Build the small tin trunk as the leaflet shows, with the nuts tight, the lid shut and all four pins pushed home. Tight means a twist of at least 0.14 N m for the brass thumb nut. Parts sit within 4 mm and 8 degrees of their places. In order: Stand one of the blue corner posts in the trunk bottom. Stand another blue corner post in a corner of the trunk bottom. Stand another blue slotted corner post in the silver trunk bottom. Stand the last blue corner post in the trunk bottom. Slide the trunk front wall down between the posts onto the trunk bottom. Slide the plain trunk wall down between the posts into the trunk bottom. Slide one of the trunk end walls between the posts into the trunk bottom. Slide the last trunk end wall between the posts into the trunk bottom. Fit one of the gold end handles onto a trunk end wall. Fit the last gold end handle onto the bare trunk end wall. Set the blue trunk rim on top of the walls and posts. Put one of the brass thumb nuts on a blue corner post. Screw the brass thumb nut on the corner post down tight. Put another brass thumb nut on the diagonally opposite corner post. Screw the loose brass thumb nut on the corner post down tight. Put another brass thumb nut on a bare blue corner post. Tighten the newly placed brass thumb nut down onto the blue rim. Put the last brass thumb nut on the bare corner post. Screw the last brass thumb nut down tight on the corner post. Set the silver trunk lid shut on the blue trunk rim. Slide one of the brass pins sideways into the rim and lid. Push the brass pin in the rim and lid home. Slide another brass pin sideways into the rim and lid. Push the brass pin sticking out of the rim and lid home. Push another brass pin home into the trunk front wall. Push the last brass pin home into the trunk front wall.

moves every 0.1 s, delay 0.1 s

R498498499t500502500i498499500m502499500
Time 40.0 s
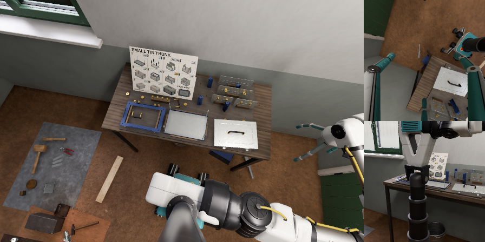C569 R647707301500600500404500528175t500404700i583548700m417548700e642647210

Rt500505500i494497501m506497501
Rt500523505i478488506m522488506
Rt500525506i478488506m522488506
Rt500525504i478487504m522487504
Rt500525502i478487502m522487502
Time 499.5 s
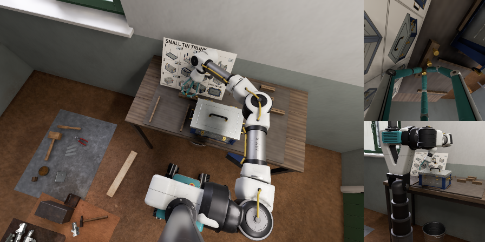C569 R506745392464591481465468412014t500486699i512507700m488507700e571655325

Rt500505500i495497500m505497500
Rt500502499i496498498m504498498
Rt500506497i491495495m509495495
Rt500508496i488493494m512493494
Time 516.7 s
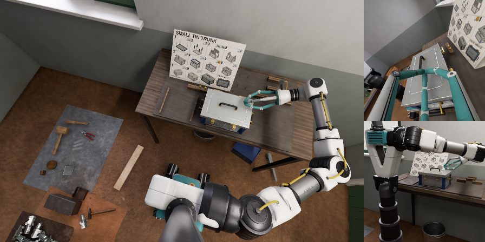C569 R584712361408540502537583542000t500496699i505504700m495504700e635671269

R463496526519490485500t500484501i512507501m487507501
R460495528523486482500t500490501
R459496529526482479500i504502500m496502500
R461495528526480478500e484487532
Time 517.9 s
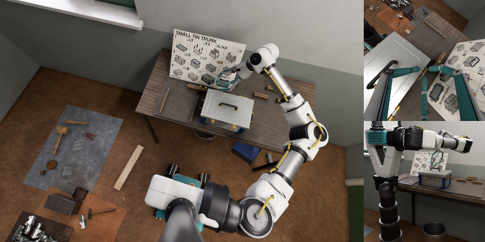C569 R552713387453588500508504600028t500480699i518510700m482510700e615661301

R463505524511468478500
R462509525508469479500
R462514525506471480500
R463524525504474483500
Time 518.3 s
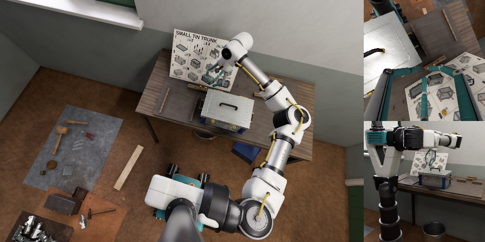C569 R541715395478597500469493595028t500480699i518510700m482510700e599655314

R466531523503478485500
R474538518502484489500
R482539512502489493500e466514510
R491534506501494496500e481514503
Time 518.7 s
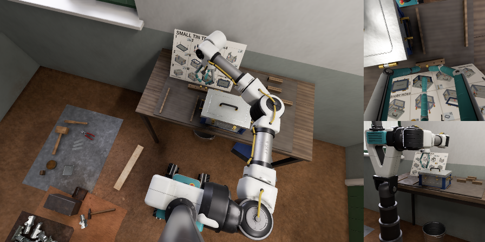C569 R531726404496600499443499582028t500480699i518510700m483510700e578656323

R496526501501497498500e490511502
R498514499
R499505499
hold
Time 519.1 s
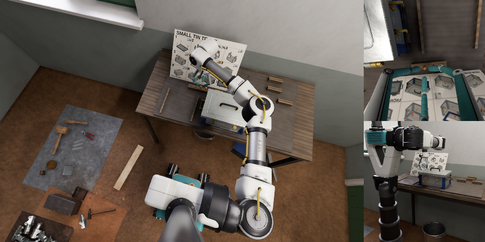C569 R529736405500600500438500579028t500480699i518510700m483510700e574660324

hold
R499508499
R498517499
R498521499
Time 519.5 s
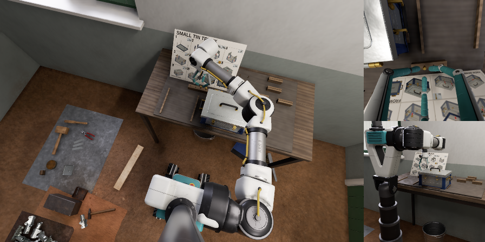C569 R529737405500600500438500579028t500480699i518510700m483510700e574660324

R498518499
R499510499
hold
hold
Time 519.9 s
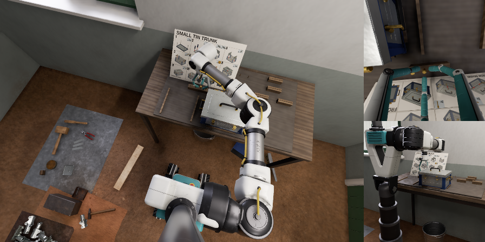C569 R529744405500600500438500579028t500480699i518510700m483510700e573664324

hold
Rt500502500i497498500m503498500
Rt500505500i496497500m505497500
Ri496497500m505497500
Rt500505500i495497500m505497500
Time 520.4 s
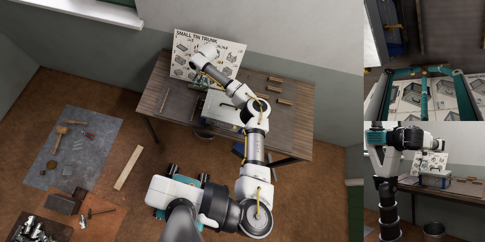C569 R529744405500600500438500579022t500482699i515509700m485509700e573664324

Rt500505500i495498500m505497500
Rt500505500i495498500m505497500
Rt500505500i495497500m505497500
Rt500502499i497498498m504498498
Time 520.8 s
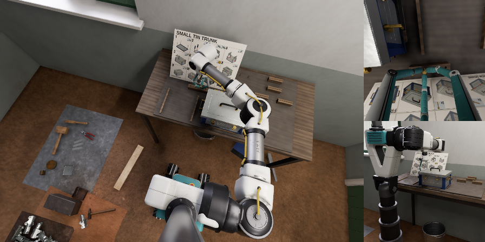C569 R529744405500600500438500579010t500488700i510506700m491506700e573664324

Rt500505498i492495496m509495496
Rt500509496i487492494m513492494
Ri487493495
Ri488494495
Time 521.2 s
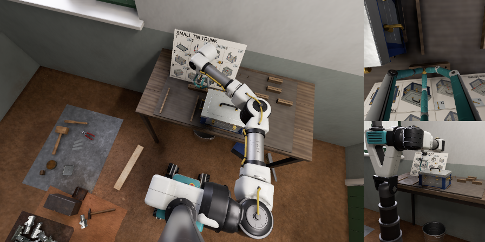C569 R529744405500600500438500579007t500489699i509505699m492505700e573664324

hold
hold
R498489499
R498477499
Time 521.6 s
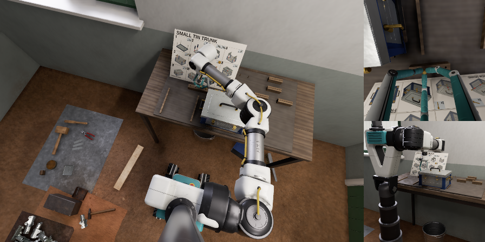C569 R529744405500600500438500579007t500490699i509505699m492505700e573664324

R499463498
R499454496e505476501
R500446493e509472499
R502441488e513469498
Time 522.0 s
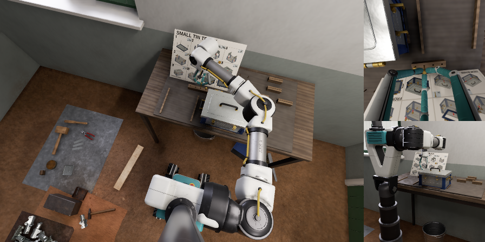C569 R529732405500600500438500579007t500490699i509505699m492505700e574659324

R503443479
R505448470499499500500
R506456461499498500500
R508464454
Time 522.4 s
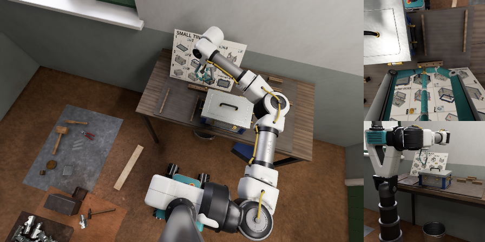C569 R531713398500600500438500578007t500490699i509505699m492505700e582650322

R509472446500497500500e544489479
R510480441499497500500e546492475
R511487437499497500500
R511493436499497500500
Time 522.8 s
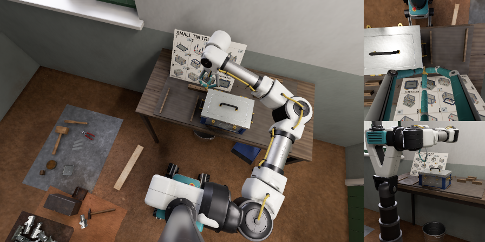C569 R534703379500600501435499576007t500490699i509505699m492505700e597645315

R511497436499497500500
R511498436499497500500
R510498438498497500500
R509500443
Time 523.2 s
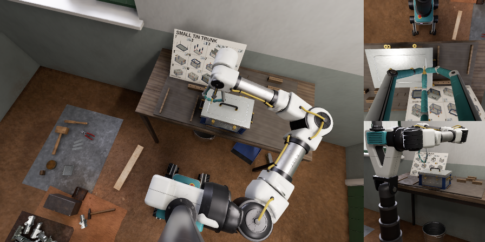C569 R539702357500600501433499574007t500490699i509505699m492505700e611645306

R507504452499498500500
R505508463
R503512477e513504486
R500513489
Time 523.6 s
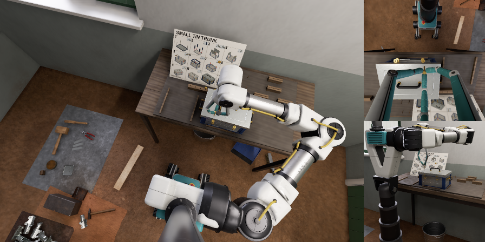C569 R541704342500600501431499572007t500490699i509505699m492505700e620646298

R499510496
hold
hold
hold
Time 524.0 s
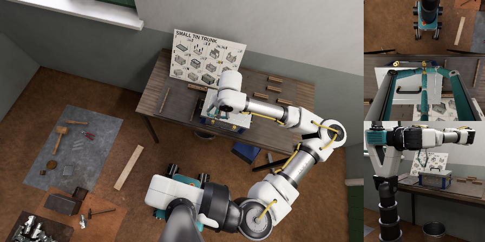C569 R542708340500600500431499573007t500490699i509505699m492505700e621648296

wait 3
R499506500
R499513500501500500500
R499516499
R499513499502500500500
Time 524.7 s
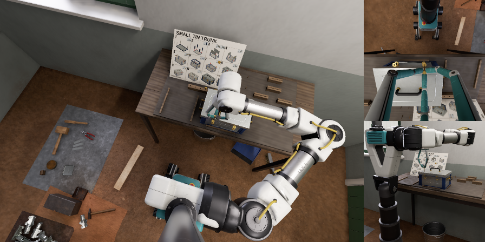C569 R542711340500600501431499573007t500490699i509505699m492505700e621649296

R498507499
hold
hold
hold
R499499499
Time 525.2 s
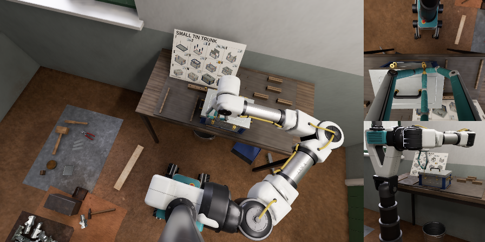C569 R542713340499600502431498572007t500490699i509505699m492505700e622651296

R499500499
R499502499
hold
R499502500
R499502500
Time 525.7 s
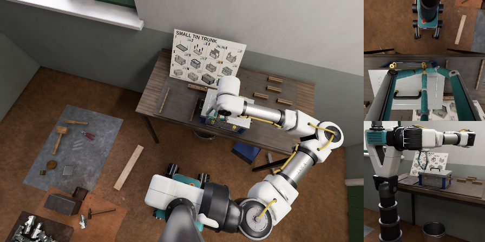C569 R542714340499600502431498572007t500490699i509505699m492505700e622652295

R499503500
R499503499
R498504499
R498505499
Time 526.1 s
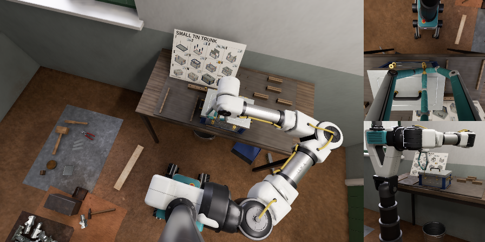C569 R542715340500600502431498572007t500490699i509505699m492505700e622653295

R498506499
R499506499
R499506499i488495495m512491494
R499506499
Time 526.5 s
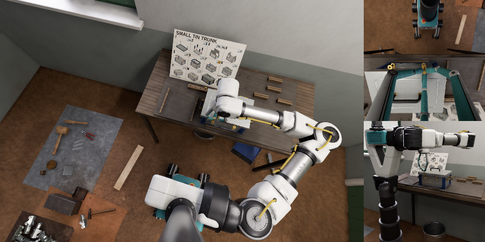C569 R542718340499600502431498572007t500490699i509505699m492505700e622654295

R498506499
R499506499
R499505499
R499503499
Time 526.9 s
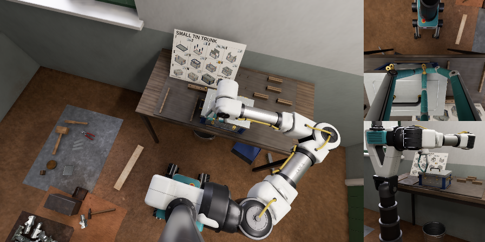C569 R542720340499600502431498572007t500490699i509505699m492504699e622655295

hold
hold
hold
hold
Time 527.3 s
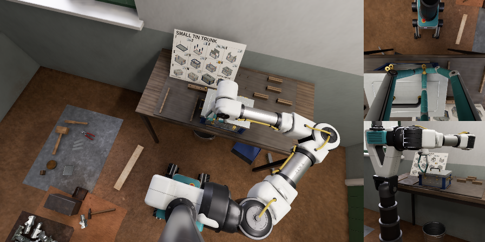C569 R542721340499600502431498572007t500490699i509505699m492504699e622656295

Ri489494496m513493494
Rt500504499i494497498m507496497
R498498500t500501500i499500500m501499500
Rt500499500i500501500m499500500
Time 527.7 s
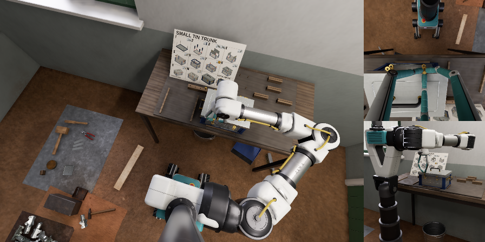C569 R542721340499600502431498572008t500489699i509505699m492505699e622656295

R499497500t500498500i501501500m499500500
R499498499t500498500i502501500m498501500
Rt500497500m498501500
Ri502501500m497502500
